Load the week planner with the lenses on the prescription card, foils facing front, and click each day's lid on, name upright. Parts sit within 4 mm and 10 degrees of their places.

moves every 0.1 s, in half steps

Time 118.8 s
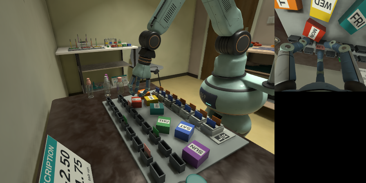C524 R498569406476597499504500400040t500456649i517510646m483510646e567442423

Rt500473499
Rt500479498
Rt500486498
Rt500490499
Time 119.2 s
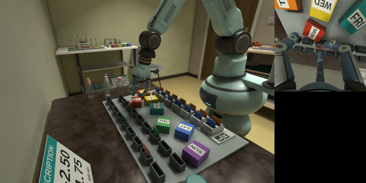C524 R498569406476597499504500400057t500430647i517510646m483510646e567442423

Rt500492499
hold
Rt500497500
hold
R500504500t500497500
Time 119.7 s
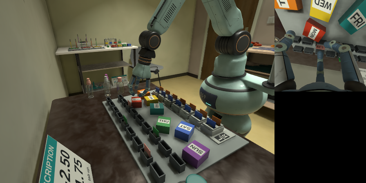C524 R498569406476597499504500400062t500423647i517510646m483510646e567442423

R500528500500498500500
R498552501
R498552501
R500540500
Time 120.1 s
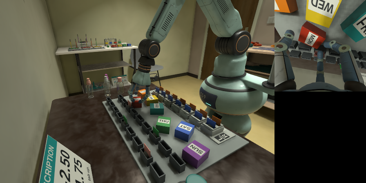C524 R497577406476597499504500400063t500420646i517510646m483510646e562447422

R500528500
R500518500
R500508500
hold
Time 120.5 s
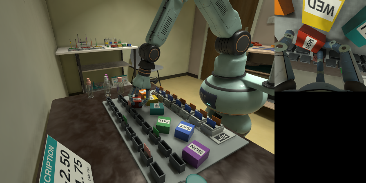C524 R497582406476597499504500400063t500420646i517510646m483510646e559449421

hold
Rt500507500
Rt500514503
Rt500515503
Rt500514502
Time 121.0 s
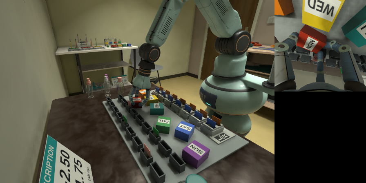C524 R497582406476597499504500400056t500432649i517510646m483510646e559449421

Rt500514501m501499500
Rt500516501i499497500m501497500
Rt500518501i499495501m501495500
Rt500519500i499491500m502491499
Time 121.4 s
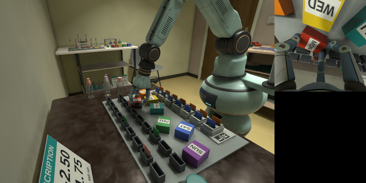C524 R497582407476597499504500400054t500438649i517513648m483513648e559449421

Rt500519500i498489499m503489498
Rt500519500i496488497m505488496
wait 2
R499468498m500494498
R501432497m500491496
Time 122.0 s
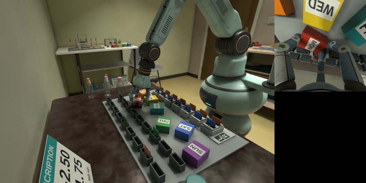C524 R498581407476597499504500400053t500439649i516513648m484513648e561448422

R515414490500504500500m499488495
R531420478499510498500m501485494
R552450456498522496500m502482495
R571482437499534494500i498488497m505481495
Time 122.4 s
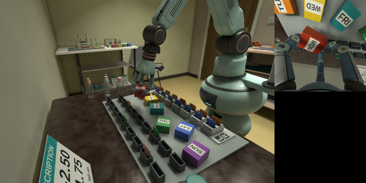C524 R504563401477597501496500400053t500438649i515513648m481512646e573438422

R583498429499542494500
R585500428500546496500
R584502431500546496500
R584502431500548496500
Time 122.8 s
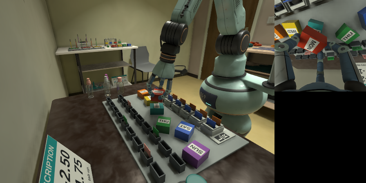C524 R523563386481598508463501407053t500437648i515512648m482511647e580436415

R584502431501548497500
R584502431501546497500
R584502431501546497500
R584500431502548499500
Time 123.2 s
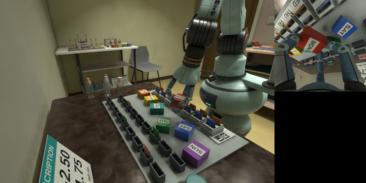C524 R542563372486598515433502426053t500437648i515512648m482511647e585436407

R584500431503548501500
R582504432503546501500
R571512440503538501500
R555520454500528500500
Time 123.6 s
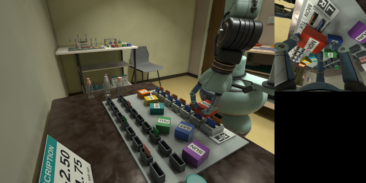C524 R559564358490597522413502452053t500437648i515512648m482511647e590439397

R532516475500516500500
R510506493
hold
hold
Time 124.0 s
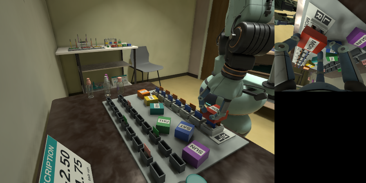C524 R563566355491597523409502458053t500437648i515512648m482511647e590440394

R502514499494494501500
R504530498489490505500
R502530499493492504500
R500524500
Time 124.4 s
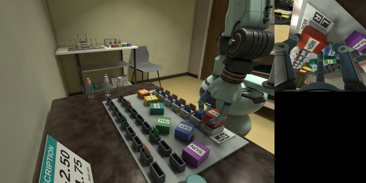C524 R564571354488598518412498453053t500437648i515512648m482511647e590441393

R500522500
R500520500
R500518500
R500520500498500501500
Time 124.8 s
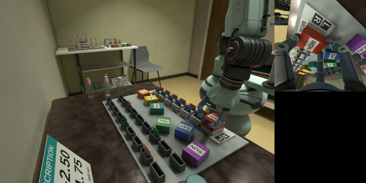C524 R564575354488598518412498453053t500437648i515512648m482510646e589443391

R500520500
R500522500
R500516500
R500506500m504500501
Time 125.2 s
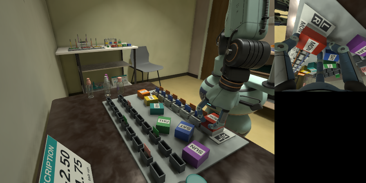C524 R564576354489598518412498453052t500436648i513511646m481510646e588444390

R501498502m505500502
R500492500m507499501
R499492498i499487497m507495499
Rt500518500i497486496m506491496
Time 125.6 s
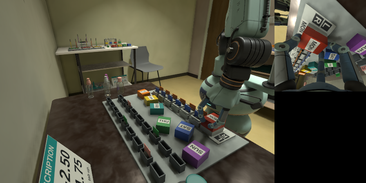C524 R564575354488598517411497454052t500439649i515514648m484514649e589443391

Ri497485496m504488495
hold
Rt500513500i495493497m500497498
R500500500t500505500i499497499m500499500
Rt500499500i502501500m500501500
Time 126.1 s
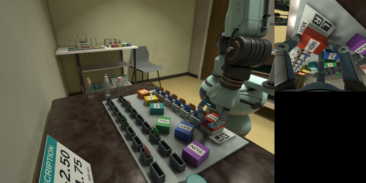C524 R564575354488598517412497453053t500439648i514515648m483514648e589443391

R500492500t500497500i504501500m498501500
R497480504t500495500i505502500m496502500
R487468522500504500500t500485498i526511498m476511498
R473464545498512501500t500480498i542519498m460520498
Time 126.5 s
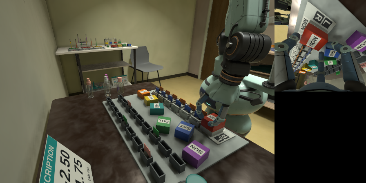C524 R562571356488598517411497454070t500431648i523518648m476518648e590440394

R458478568496524502500t500487498i535516498m466516498
R446494583493536504500i520509498
R442500590490542503500t500503500m493503499
R441500592490546503500t500506500i502500500
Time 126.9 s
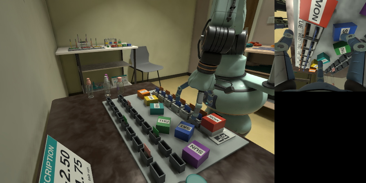C524 R551568373490599514403494478126t500419646i557533646m443533647e586436406

R441500592493548504500t500508500
R441500592493546504500t500509500
R440500590492546502500t500509500m500499500
R441500592492548502500t500507500
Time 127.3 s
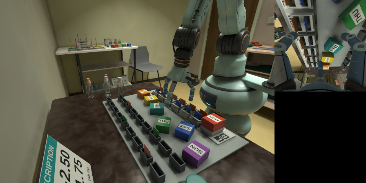C524 R538568393494599510401492514120t500430647i558533647m442534647e582435417

R443500591494546501500
R440498590494546501500
R440500590494548501500
R443500591494548501500
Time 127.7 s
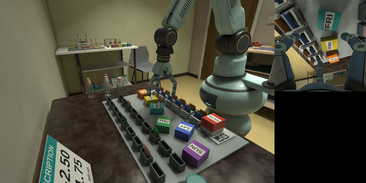C524 R525568413497600506413494549117t500434647i558533647m442533647e576436426

R443500591496546500500
R442500590496546500500
R441500592495546498500
R443500591496544497500
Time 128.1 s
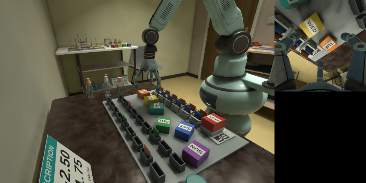C524 R513568433499600501436498577117t500434647i557533647m442533647e569439434

R447504582497536499500
R457508566497524499500
R476506537500512500500
R492502511
